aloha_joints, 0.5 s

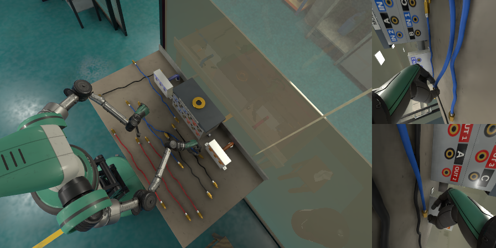R joints 43 17 -52 68 -20 -67 15, 641 -222 37, 23 -78 -59, 96 29 -1, 6, tips 15 32 124, 15 62 125, 6 44 74, -10 40 66, -22 39 59. L joints 67 40 -102 102 6 -94 50, 498 248 42, 13 80 -58, -99 16 1, 0, tips 16 -37 124, 16 -58 125, 7 -44 64, -10 -42 57, -22 -41 52. Torso joints 338. Base. Camera 296 -366 1354, 28 25 -93, 81 -57 9
[1.176, 0.697, -1.772, 1.776, 0.105, -1.640, 0.875, 0.00, 0.016, -0.037, 0.124, 0.016, -0.058, 0.125, 0.007, -0.044, 0.064, -0.010, -0.042, 0.057, -0.022, -0.041, 0.052, 0.755, 0.304, -0.907, 1.190, -0.344, -1.177, 0.255, 0.06, 0.015, 0.032, 0.124, 0.015, 0.062, 0.125, 0.006, 0.044, 0.074, -0.010, 0.040, 0.066, -0.022, 0.039, 0.059, 0.338, 0.000, 0.000, 0.000]

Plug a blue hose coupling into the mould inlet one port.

[1.176, 0.696, -1.772, 1.776, 0.106, -1.640, 0.875, 0.00, 0.016, -0.042, 0.123, 0.017, -0.053, 0.124, 0.007, -0.044, 0.065, -0.010, -0.042, 0.057, -0.022, -0.041, 0.052, 0.749, 0.266, -0.917, 1.094, -0.394, -1.140, 0.326, 0.07, 0.015, 0.032, 0.124, 0.015, 0.062, 0.125, 0.006, 0.044, 0.074, -0.010, 0.040, 0.065, -0.021, 0.039, 0.059, 0.338, 0.000, 0.000, 0.000]
